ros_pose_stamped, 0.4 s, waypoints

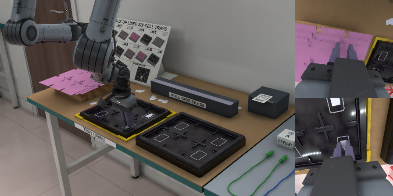R 114 -86 21, 13 0 -99, 0 -100 0, 13. L 268 299 101, 20 0 -98, 0 -100 0, 24. Base. Camera -727 -1087 732, 62 66 -42, 70 -71 -7
right_pose: {position: {x: 0.1136, y: -0.0856, z: 0.0213}, orientation: {x: -0.998, y: 0.001, z: -0.066, w: 0.001}}
right_gripper: {position: 0.0126}
left_pose: {position: {x: 0.2680, y: 0.2987, z: 0.1005}, orientation: {x: -0.995, y: 0.001, z: -0.103, w: 0.001}}
left_gripper: {position: 0.0242}
base: {forward: 0.0000, left: 0.0000, turn_left: 0.000}

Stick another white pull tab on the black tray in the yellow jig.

right_pose: {position: {x: 0.1157, y: -0.0852, z: 0.0091}, orientation: {x: -1.000, y: 0.001, z: 0.000, w: 0.001}}
base: {forward: 0.0000, left: -0.0003, turn_left: 0.000}
